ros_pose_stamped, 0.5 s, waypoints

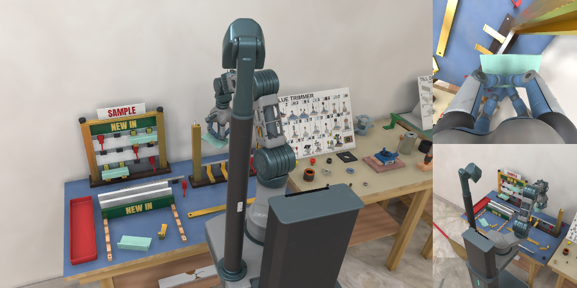R 621 -6 229, 10 0 -99, 98 -17 10, 8, tips 0 -14 156, 14 0 156, 0 13 156, -13 0 156. Base. Camera -700 415 1096, 80 -24 -55, -28 -96 2
pose: {position: {x: 0.6210, y: -0.0056, z: 0.2290}, orientation: {x: 0.765, y: 0.642, z: 0.041, w: 0.032}}
gripper: {position: 0.0084}
thumb: {thumb_x: 0.0000, thumb_y: -0.0141, thumb_z: 0.1560}
index: {index_x: 0.0143, index_y: 0.0000, index_z: 0.1562}
middle: {middle_x: 0.0000, middle_y: 0.0133, middle_z: 0.1562}
ring: {ring_x: -0.0133, ring_y: 0.0000, ring_z: 0.1564}
base: {forward: 0.0000, left: 0.0000, turn_left: 0.000}

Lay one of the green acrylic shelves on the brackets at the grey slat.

pose: {position: {x: 0.5642, y: -0.0268, z: 0.2205}, orientation: {x: 0.954, y: 0.301, z: 0.015, w: 0.003}}
gripper: {position: 0.0000}
thumb: {thumb_x: 0.0000, thumb_y: -0.0016, thumb_z: 0.1492}
index: {index_x: -0.0057, index_y: 0.0010, index_z: 0.1442}
middle: {middle_x: 0.0000, middle_y: -0.0057, middle_z: 0.1452}
ring: {ring_x: 0.0057, ring_y: 0.0010, ring_z: 0.1454}
